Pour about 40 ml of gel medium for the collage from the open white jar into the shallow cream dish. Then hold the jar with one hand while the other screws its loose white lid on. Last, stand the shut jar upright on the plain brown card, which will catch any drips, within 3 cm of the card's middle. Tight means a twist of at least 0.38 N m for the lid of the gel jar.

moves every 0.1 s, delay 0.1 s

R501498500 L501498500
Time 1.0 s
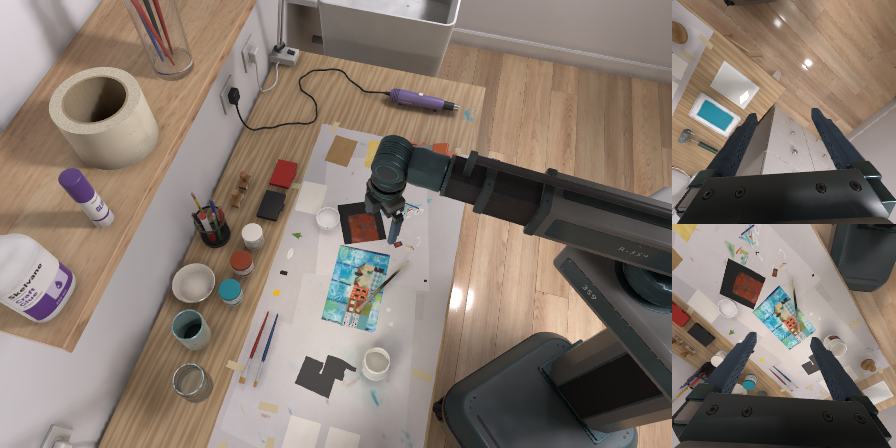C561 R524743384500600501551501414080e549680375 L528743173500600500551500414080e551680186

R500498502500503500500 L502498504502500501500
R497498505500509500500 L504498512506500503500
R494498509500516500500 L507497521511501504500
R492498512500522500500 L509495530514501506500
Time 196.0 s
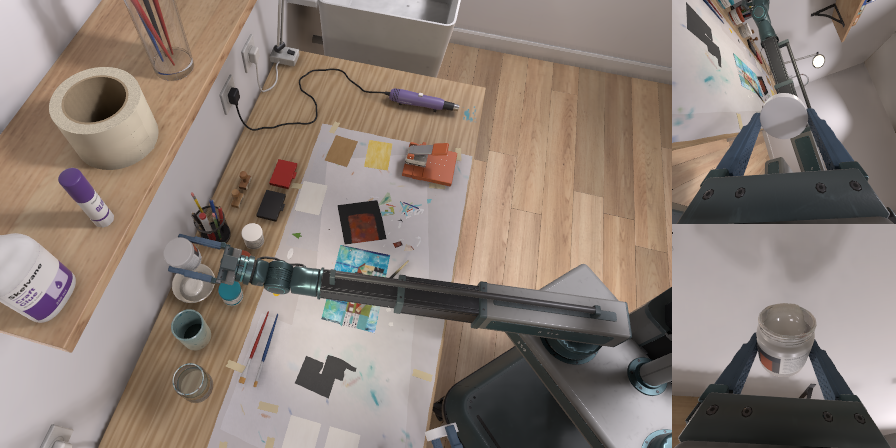C561 R406759373405473513483516403066e491775361 L554775282473500596525403507065e596775230

R502497499489497502500
R502497499487496502500
R501497500486496502500
R501497500486496502500
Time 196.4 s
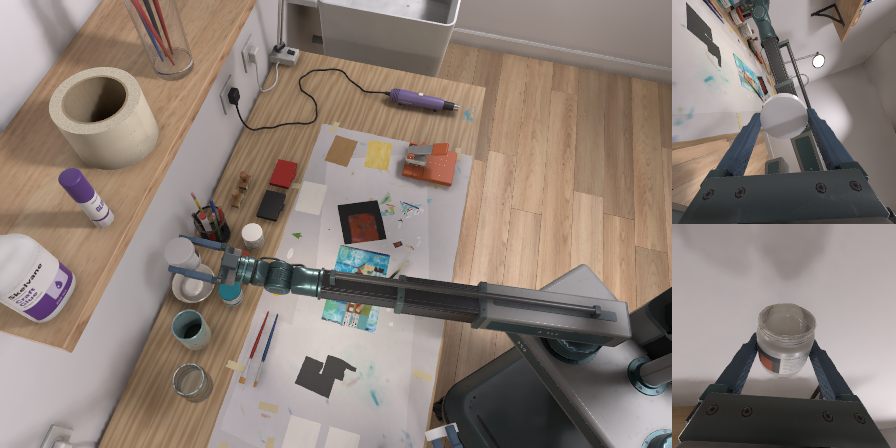C561 R406758373405472513487498401066e491775361 L554775282473500596525403507065e596775230

R501497500487496502500
R502497499490497501500
R501498500494499501500
R501498500498500500500
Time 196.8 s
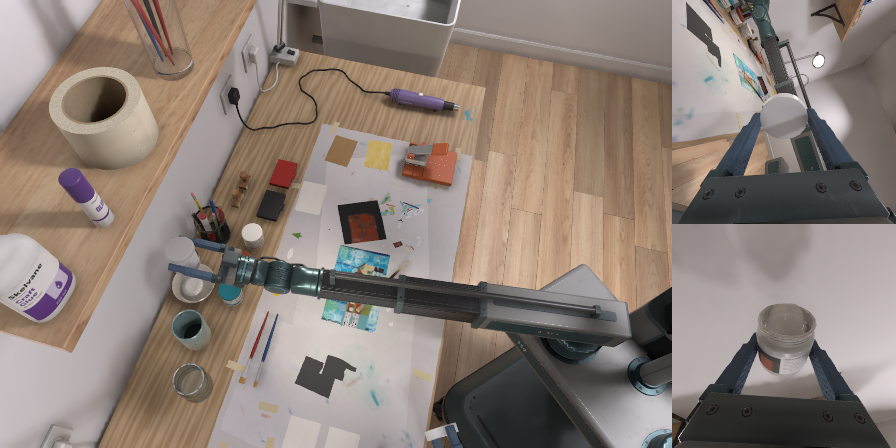C561 R406758373405472513492483402066e491775361 L554775282473500596525403507065e596775230

R501497500504501500500
R502497500508502499500
R502497500511503499500
R501498500513504498500
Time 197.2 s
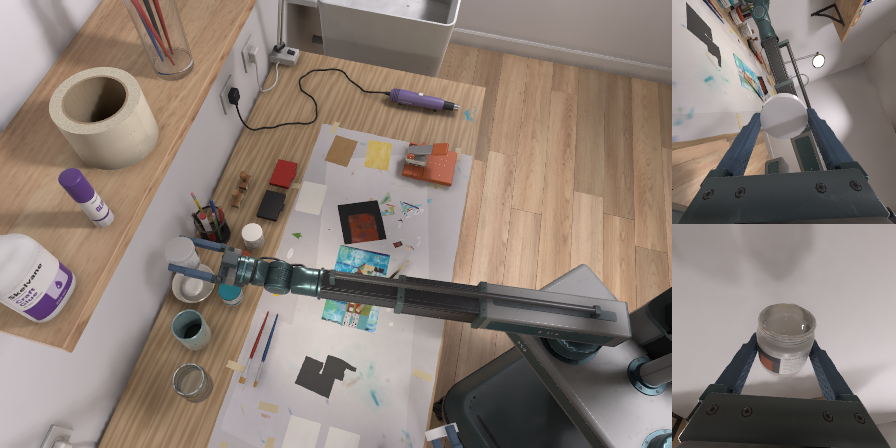C561 R406758373405472513489492401066e492775361 L554775282473500596525403507065e596775230

R501498499515504498500
R501497499515504498500
R501497500513503499500
R501497500510503499500
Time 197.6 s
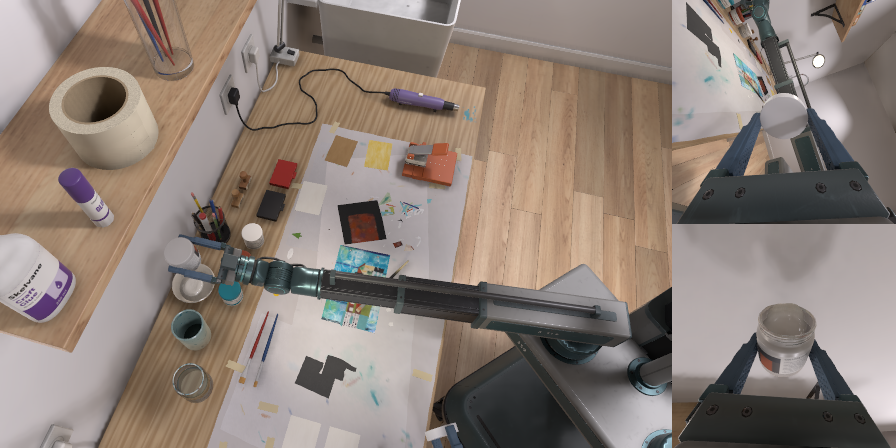C561 R406758373405472512484513402066e491775362 L554775282473500596525403507065e596775230

hold
hold
R502498500497499500500
R502498500493498501500
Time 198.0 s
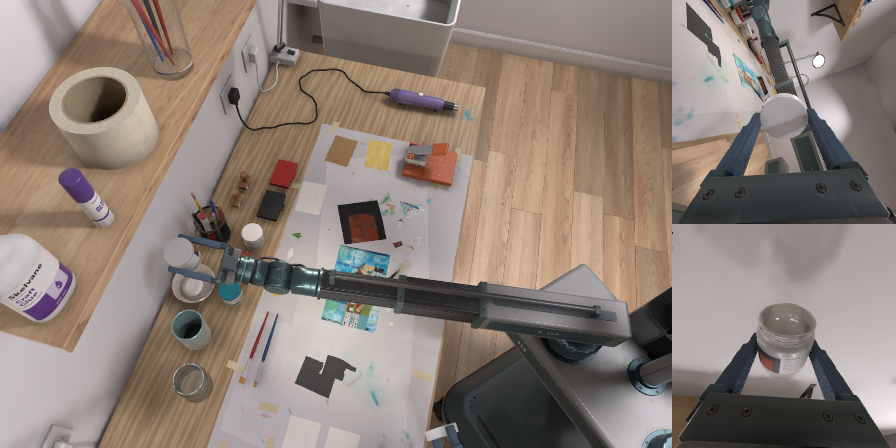C561 R406758373405472513482516403066e491775361 L554775282473500596525403507065e596775230

R501497500489497502500
R501497499486496502500
R501497499485496502500
R502497500485496502500
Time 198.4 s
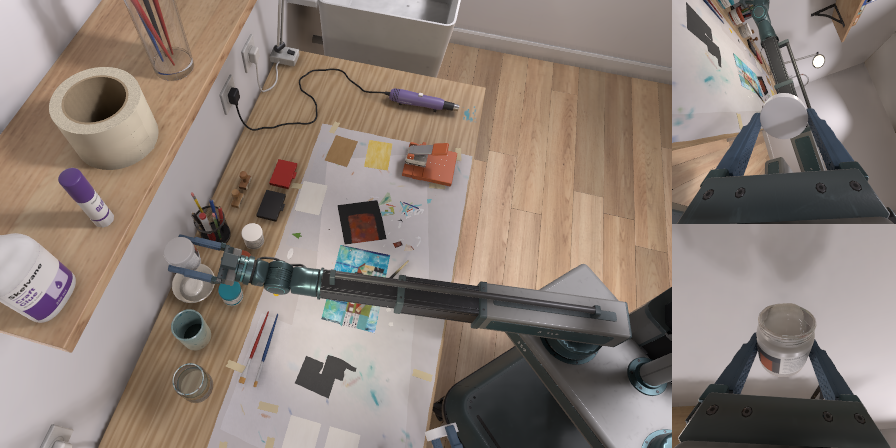C561 R406758373405472513487498401066e491775361 L554775282473500596525403507065e596775230

R501497500487496502500
R501498500491497501500
R501498500495498501500
hold
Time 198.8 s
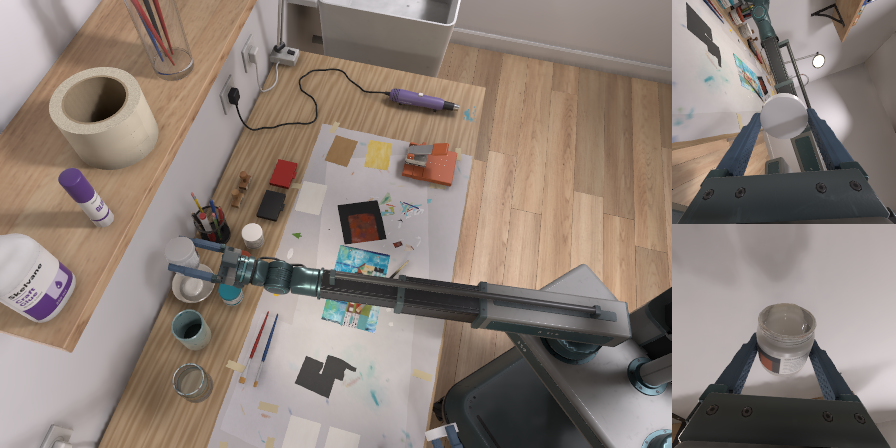C561 R406759373405473513492483402066e491775361 L554775282473500596525403507065e596775230

R501497500503501500500
R501497499508503499500
R502497499512503499500
R502498499514504498500
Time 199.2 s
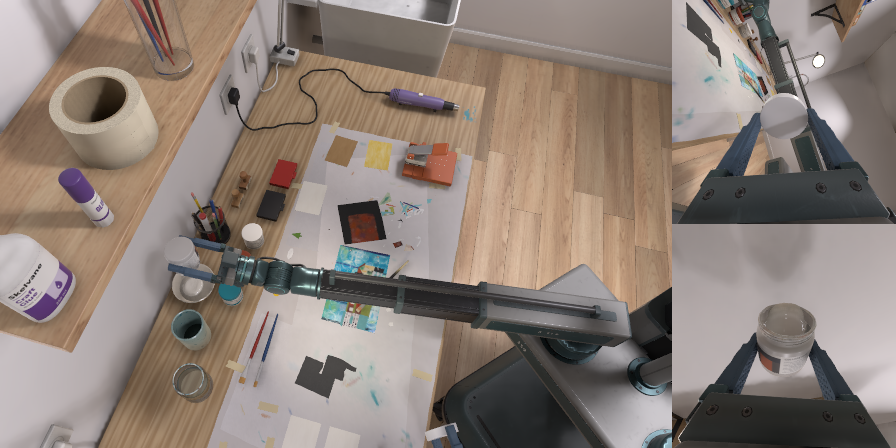C561 R406758373405472513489493401066e491775361 L554775282473500596525403507065e596775230

R501498500515504498500
R501498500514504498500
R501497500512504499500
R502497500510503499500
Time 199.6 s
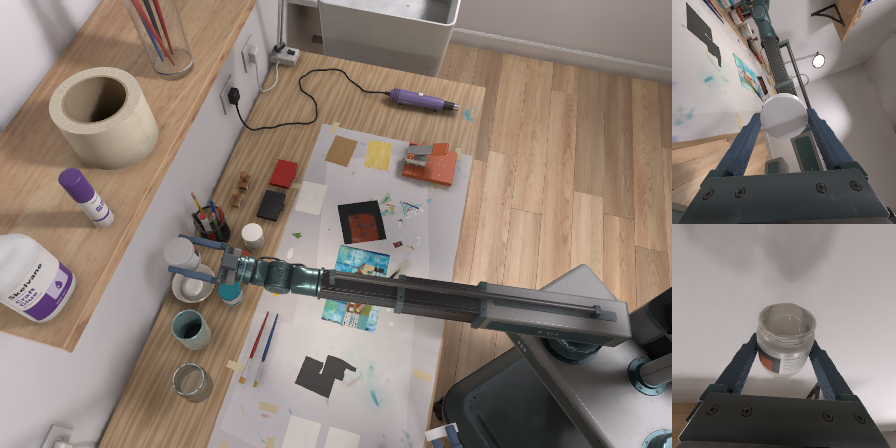C561 R406758373405472513483513402066e491775361 L554775282473500596525403507065e596775230

hold
hold
R501497499497499501500
R501497499493498501500
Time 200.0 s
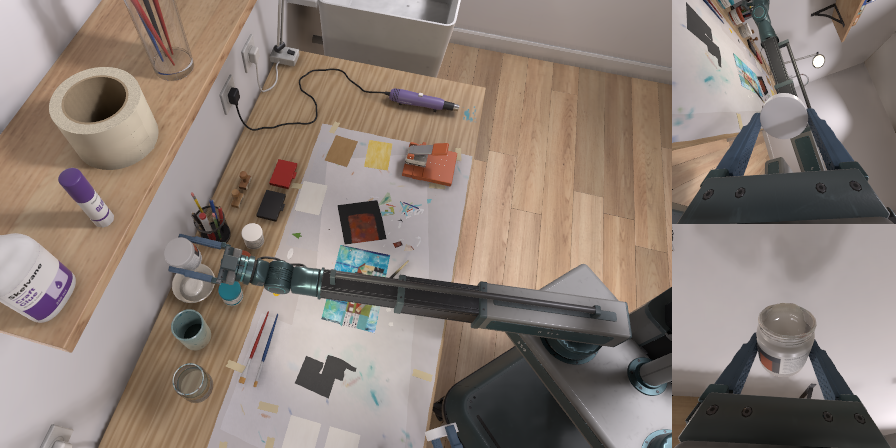C561 R406758373405472513483516403066e492775361 L554775282473500596525403507065e596775230

R501498500489497502500
R501498500487496502500
R501498500491497501500
hold
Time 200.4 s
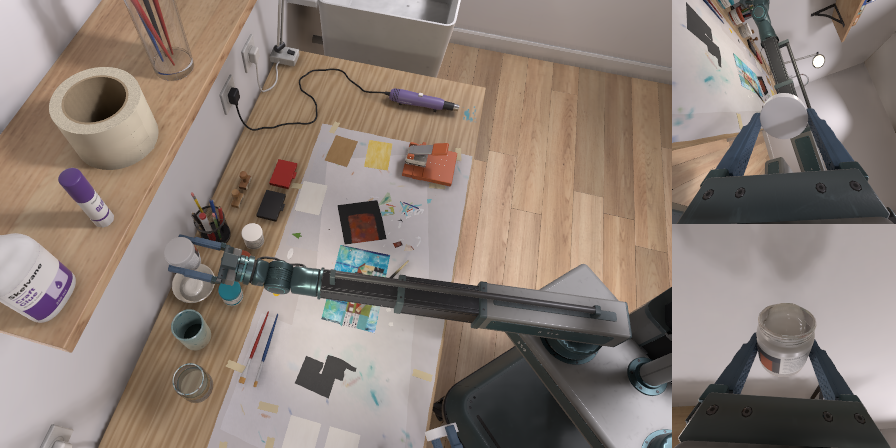C561 R406759373405473512487501401066e491775362 L554775282473500596525403507065e596775230

hold
hold
hold
hold
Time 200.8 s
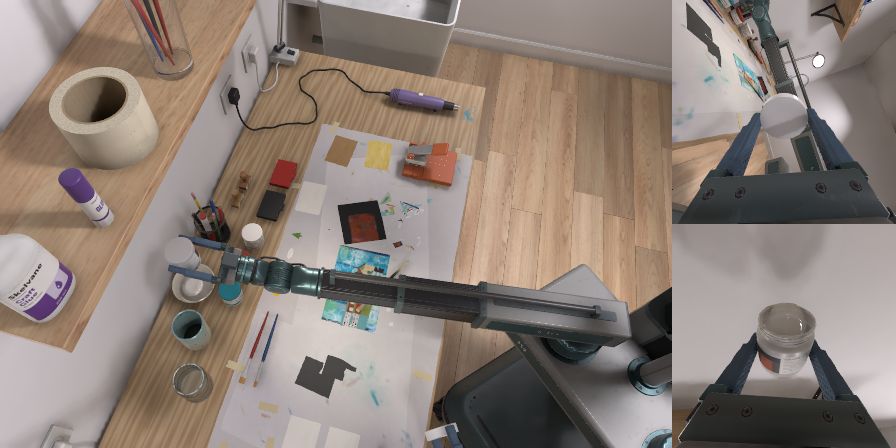C561 R406759373405473512487500401066e491775362 L554775282473500596525403507065e596775230

R501497500494499501500
R501497499488497502500
R501497499488496502500
R502497500490497502500
